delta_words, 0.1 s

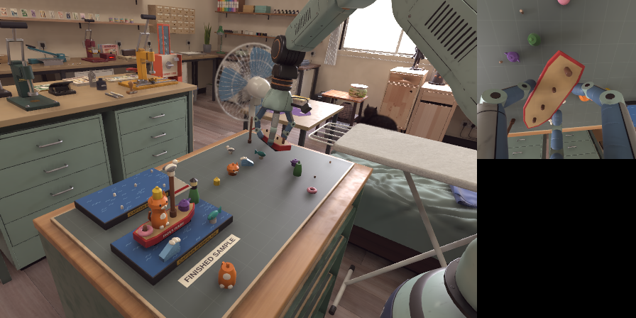R 119 308 791, -8 100 -4, -92 -9 -39, 60, tips 0 -45 147, 29 18 145, -29 18 145. Base. Camera 433, 3 44 90, 100 -6 0

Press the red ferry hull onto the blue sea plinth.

R left 56 near 26 cw 9 close 15t500518496i498488498m502489498 B500500500
